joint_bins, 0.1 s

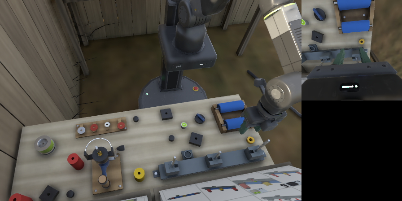R joints -13 43 75 0 62 11, 610 63 114, 0 -1 -100, -4 100 -1, 46. Torso joints 469. Camera 868 -321 750, -55 9 -83, 14 99 1

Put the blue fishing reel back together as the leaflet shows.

123 133 129 128 122 133 107 128
